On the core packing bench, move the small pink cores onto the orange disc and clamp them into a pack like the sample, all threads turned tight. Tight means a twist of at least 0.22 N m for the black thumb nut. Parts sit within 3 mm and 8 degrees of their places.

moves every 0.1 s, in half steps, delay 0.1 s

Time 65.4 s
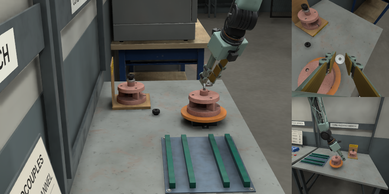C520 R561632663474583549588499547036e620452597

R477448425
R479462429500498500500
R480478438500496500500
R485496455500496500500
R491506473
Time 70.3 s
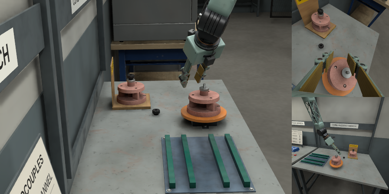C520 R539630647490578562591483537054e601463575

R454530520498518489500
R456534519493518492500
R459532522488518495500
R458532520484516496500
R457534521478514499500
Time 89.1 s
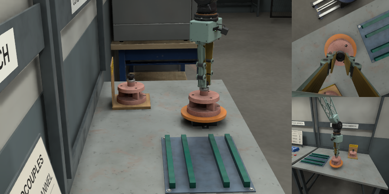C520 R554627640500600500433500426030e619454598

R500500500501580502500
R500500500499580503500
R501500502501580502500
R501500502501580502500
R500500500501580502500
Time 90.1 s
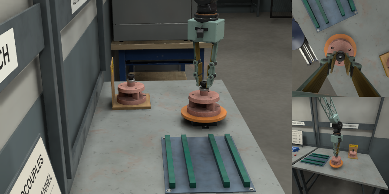C520 R554628640500600500424500565030e619454598

R502500499501580502500
R502500499501580502500
R503500501501582502500
R503500501501580502500
R503500501501580502500
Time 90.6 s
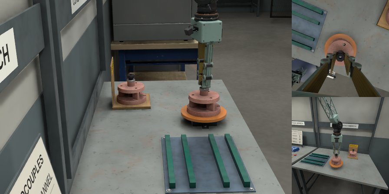C520 R554628640500600500484500599030e619454599

R502500499501566502500
R502500499503542501512
R502500499503522501500
hold
hold
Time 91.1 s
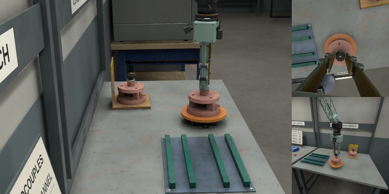C520 R554628640500600500528500596042e620454598

hold
R498500501500478500500
R500500500500446500500
R500500500500424500500
R500500500500418500500
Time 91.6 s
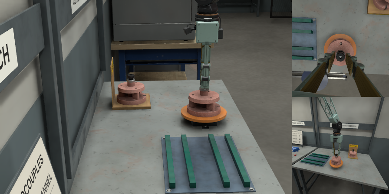C520 R554628640499600501501499600042e620454598

R498500501500420500500
R500500500500420500500
R500500500502420499500
R500500500502420499500
R500500500500420500500
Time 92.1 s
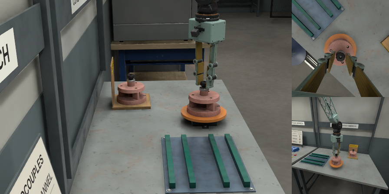C520 R554628640499600501426499567042e620454598

R501500502500420500500
R500500500500420500500
R499500498502418499500
R500500500502420499500
R500500500500420500500
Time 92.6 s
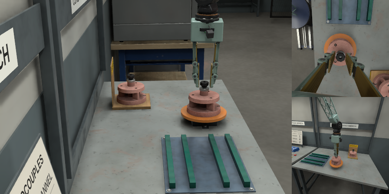C520 R554628640499600501400499496042e620454598

R501500502500420500500
R500500500500420500500
R500500500502420499500
R500500500502420499500
R500500500499420498500
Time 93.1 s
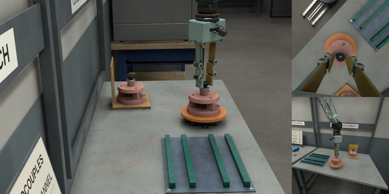C520 R554628640499600501431500427042e620454598

R500498500500420500500
R500500500500420500500
R502500499502420499500
R498500501502420499500
R498500501500420500500
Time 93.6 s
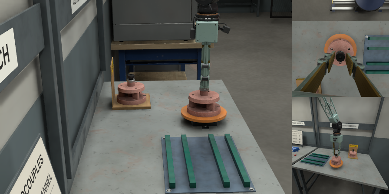C520 R554628640499600501501501400042e620454598

R500500500500420500500
R502502499500420500500
R500500500500420500500
R500500500502420499500
R500500500502420499500
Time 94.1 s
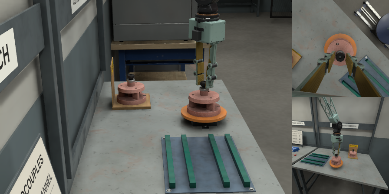C520 R554628640499600500565501424042e620454598

R499500498500420500500
R500500500500420500500
R501500502500420500500
R500500500500420500500
R500500500500420500500
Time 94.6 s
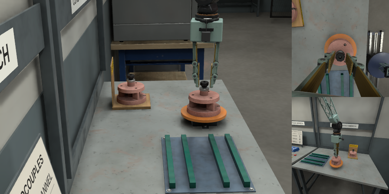C520 R554628640499600500600501491042e620454598

R500500500502420499500
R500500500502434499500
R500500500500456500500
R500500500500478500500
hold
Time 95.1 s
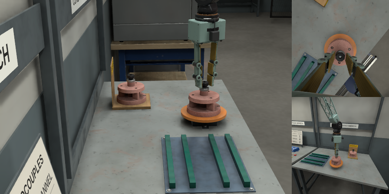C520 R554628640500600501588500547042e620454598

hold
hold
R500500500500500500479
hold
hold
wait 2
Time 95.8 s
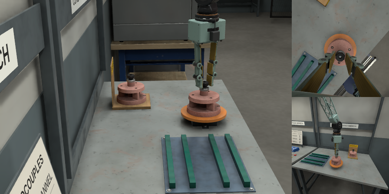C520 R554628640500600501587500549031e620454598

hold
hold
R500500500500522500500
R500500500500554500500
R500500500498574501500
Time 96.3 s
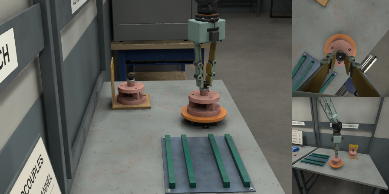C520 R554628640500600501593500537030e619454598

R501500502498580501500
R501500502498580501500
R500500500498580501500
R500500500498580501500
R502500499499580503500
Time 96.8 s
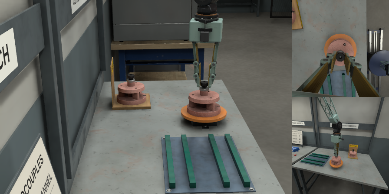C520 R554628640500600501593500463030e619454598

R503500501499582503500
R503500501499580503500
R503500501499580503500
R502500499499580503500
R502500499501580502500
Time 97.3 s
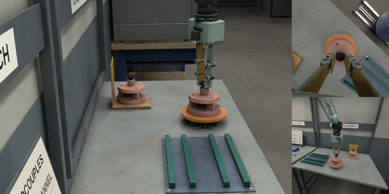C520 R554628640500600500541500409030e619454598

R502500499500582500500
R503500501498580501500
R503500501501580502500
R502500499501580502500
R502500499498580501500
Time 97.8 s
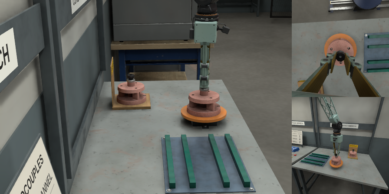C520 R554628640500600501466501406030e619454598

R502500499498582501500
R502500499501580502500
R502500499498580501500
R502500499499580503500
R502500499499580503500
